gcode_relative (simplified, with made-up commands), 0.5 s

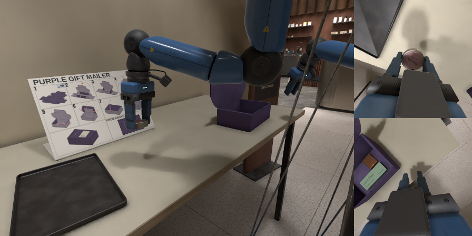R 451 -231 138, 47 0 -89, 0 -100 0, 24. L 252 503 138, 0 8 -100, 68 -73 -6, 56. Base. Camera -346 533 335, 92 -23 -31, -25 -97 -3

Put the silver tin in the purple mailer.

T2 G91 G1 X53.7 Y-97.8 Z27.3 A1.6 B1.4 C-3.4 S46.3
